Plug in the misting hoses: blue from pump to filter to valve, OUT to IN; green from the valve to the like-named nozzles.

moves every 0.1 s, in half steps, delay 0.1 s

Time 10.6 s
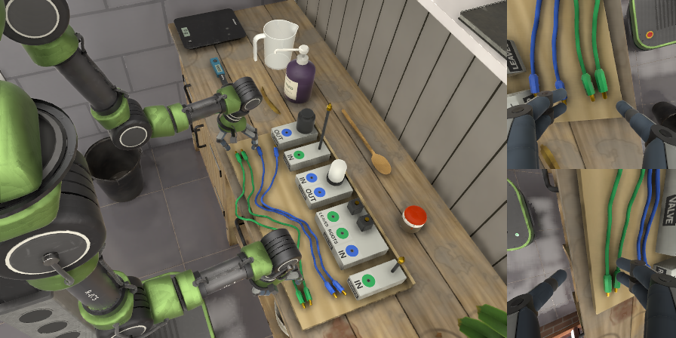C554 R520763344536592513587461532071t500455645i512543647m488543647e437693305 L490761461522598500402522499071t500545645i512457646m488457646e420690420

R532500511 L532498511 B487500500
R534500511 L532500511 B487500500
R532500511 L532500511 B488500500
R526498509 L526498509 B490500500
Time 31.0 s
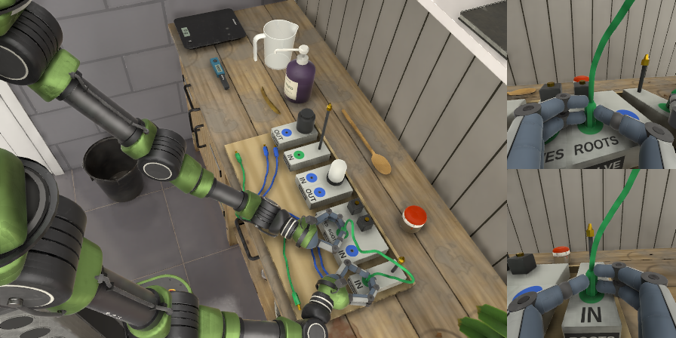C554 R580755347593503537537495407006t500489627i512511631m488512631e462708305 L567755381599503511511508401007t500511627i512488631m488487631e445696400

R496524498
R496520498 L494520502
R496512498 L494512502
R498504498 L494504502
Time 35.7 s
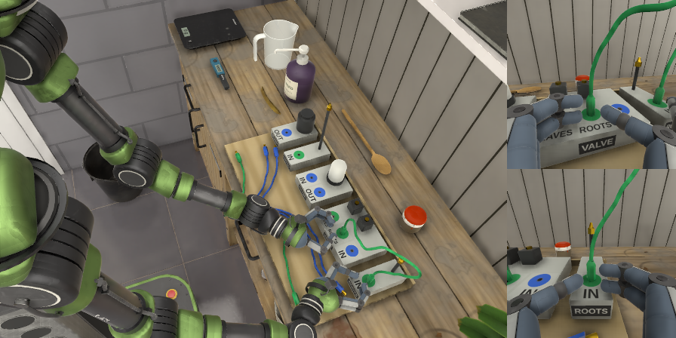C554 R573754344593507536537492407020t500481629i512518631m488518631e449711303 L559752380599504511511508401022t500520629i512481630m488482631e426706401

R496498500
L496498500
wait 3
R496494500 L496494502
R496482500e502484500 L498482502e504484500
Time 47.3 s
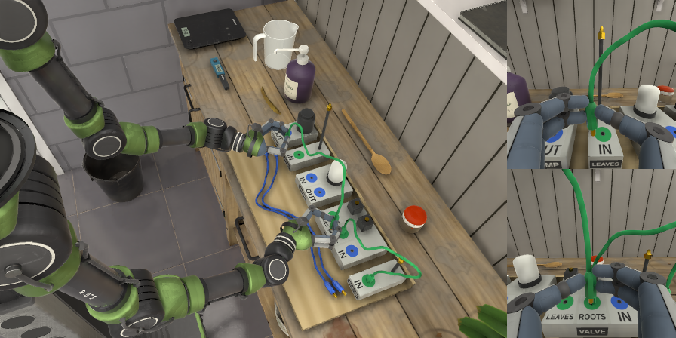C554 R559738383593503535535492407009t500485629i512510631m488511631e448691313 L532738454594503535535510407007t500512629i512488631m488488631e409691415

R518500571 L548500489
R509500544
L514498496
hold
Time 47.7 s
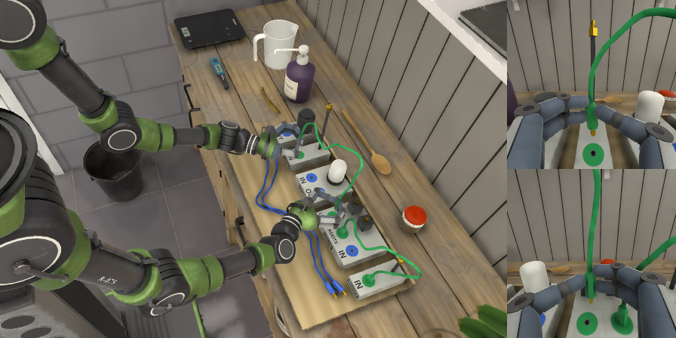C554 R562738394593503535535493407009t500485629i512510631m488511631e455689318 L540739453594503535535509407007t500512629i512488631m488488631e415690417

L500496498
hold
L498498498
hold
R498508498e502508502 L498508498e504508502
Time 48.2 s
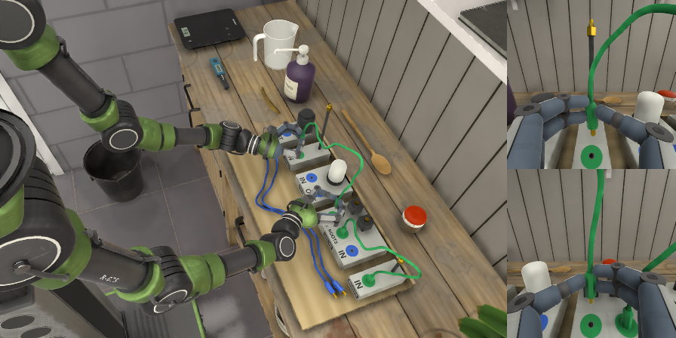C554 R562738395593503536536493407009t500485629i512510631m488511631e455688319 L540738453594503535535509407007t500512629i512488631m488488631e415689418

R498522498e502524502 L498522498e504524502
R498540498e504540502 L498540498e504540502
R500548500e504550502 L498548498e504550502
R500546500e502550502 L498548500e502552500
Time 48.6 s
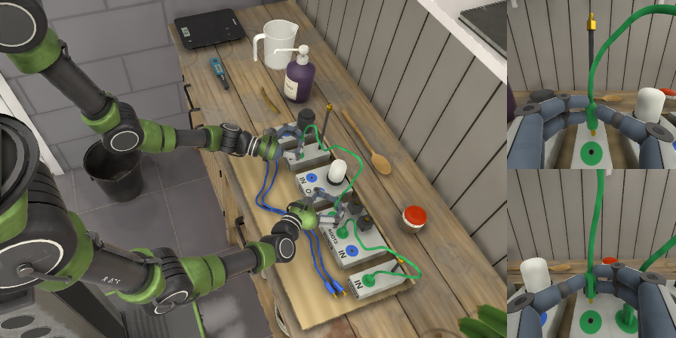C554 R562742395593503536536493407009t500485629i512510631m488511631e455693319 L540743453594503535535509407007t500512629i512488631m488488631e416694418

R498534500e502538502 L498534500e502538500
hold
R496506498 L498504498
hold
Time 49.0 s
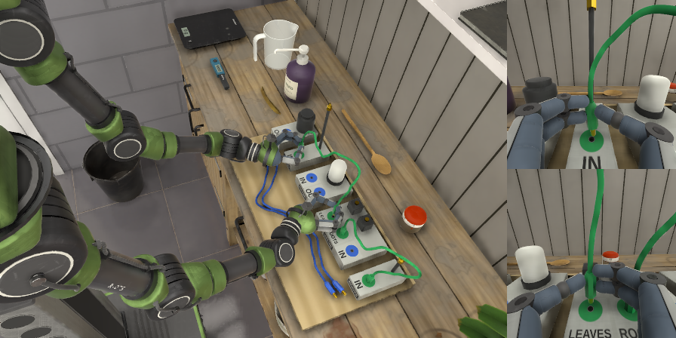C554 R562748395593503536536493407009t500485629i512510631m488511631e455698319 L540748453594503535535509407007t500512629i512488631m488488631e415699417

hold
hold
hold
R500504500 L498504498512500490500
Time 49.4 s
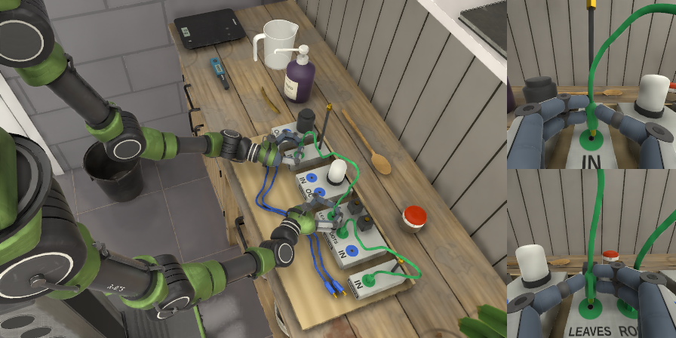C554 R562748395593503536536493407009t500485629i512510631m488511631e455698319 L540748453594503535535509407007t500512629i512488631m488488631e415699417

R502508502 L496508498524500483500
L496508498524500483500
L496502498
hold
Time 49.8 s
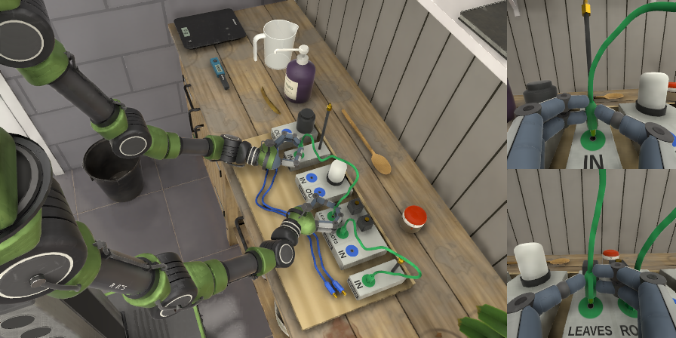C554 R563749395593503536536493407009t500485629i512510631m488511631e457698320 L540749453593492535536516408007t500512629i512488631m488488631e420698420

hold
hold
hold
hold
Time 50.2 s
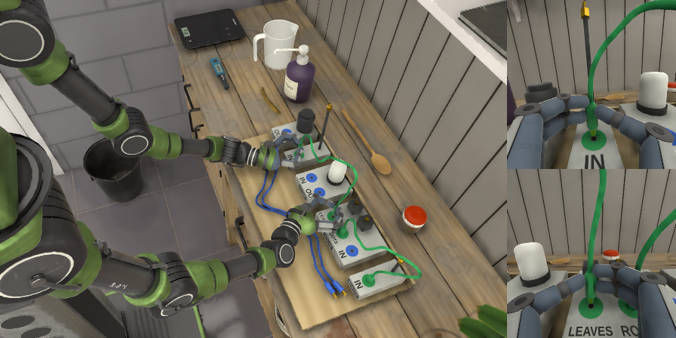C554 R562749395593503536536493407009t500485629i512510631m488511631e457698320 L540749453593491535536517408007t500512629i512488631m488488631e420698420

R498502498 L500502500
R496504498 L498504500
R496504498 L498504498
R496504498 L498502498
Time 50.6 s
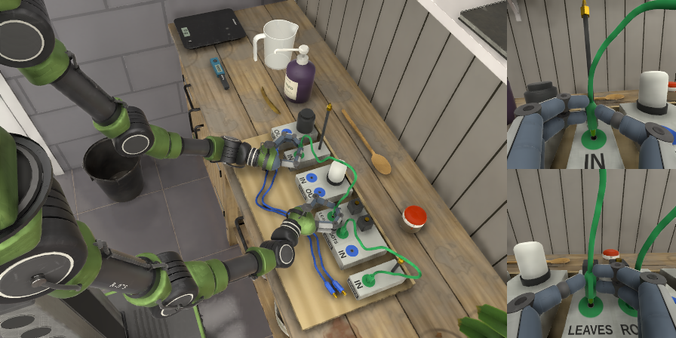C554 R562750395593503536536493407009t500485629i512510631m488511631e457698320 L540750453593491535536517408007t500512629i512488631m488488631e420697420

R498506498 L498504498
R498508498 L498508498
R498510500 L498510498
R498510498 L498510498
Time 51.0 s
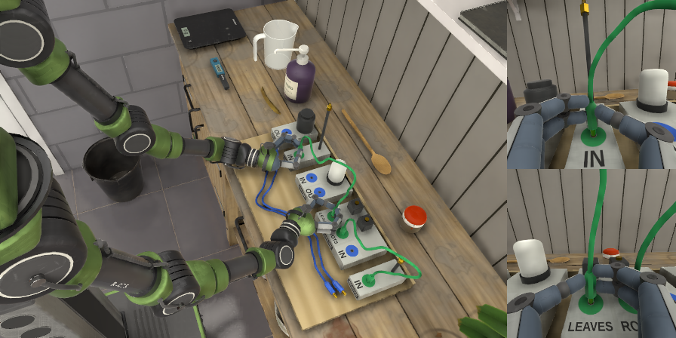C554 R562751395593503536536493407009t500485629i512510631m488511631e458697321 L540751453593491535536517408007t500512629i512488631m488488631e422697421

R498506500
hold
R498502498 Lt500496498i500503498
Lt500495498i500504498m500505498
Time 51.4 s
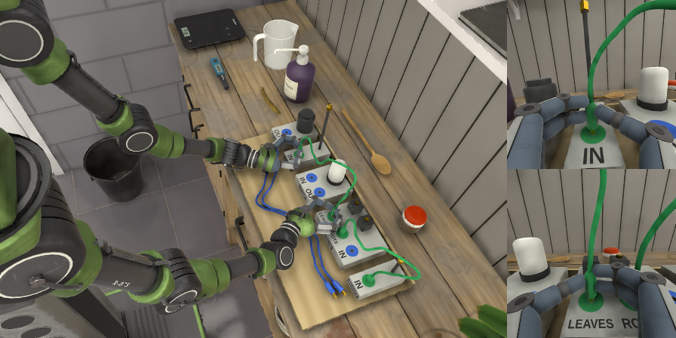C554 R562752395593502536536493407009t500485629i512510631m488511631e459697321 L540751452593491535536517408007t500512629i512488631m488488631e423696421

L498502500t500495497m500505497
hold
hold
hold
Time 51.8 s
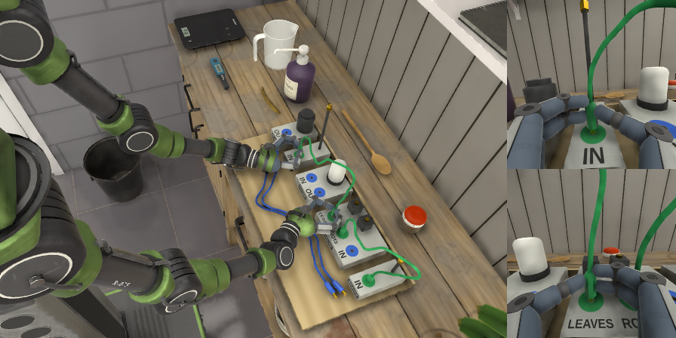C554 R562752395593503536536493407009t500485629i512510631m488511631e459697321 L540752453593491535536517408007t500512628i512488631m488488631e424696421

hold
hold
hold
hold
